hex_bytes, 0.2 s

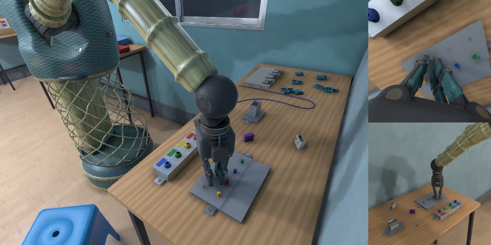R 50 426 367, 0 100 0, 99 0 14, 15. Camera 465, -4 57 82, 100 7 0

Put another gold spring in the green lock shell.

802803847800800800DDB
